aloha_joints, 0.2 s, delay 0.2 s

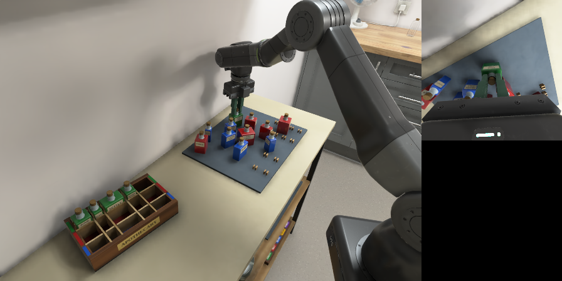R joints 49 64 48 0 68 -1, 461 -557 81, 0 0 -100, -74 -68 0, 16. Torso joints 470. Base. Camera 432 375 638, 10 -79 -61, -99 -16 4
[0.852, 1.115, 0.831, -0.001, 1.193, -0.025, 0.15, 0.470, 0.000, 0.000, 0.000]

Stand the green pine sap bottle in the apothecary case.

[0.851, 1.098, 0.826, 0.000, 1.215, -0.025, 0.00, 0.470, 0.000, 0.000, 0.000]
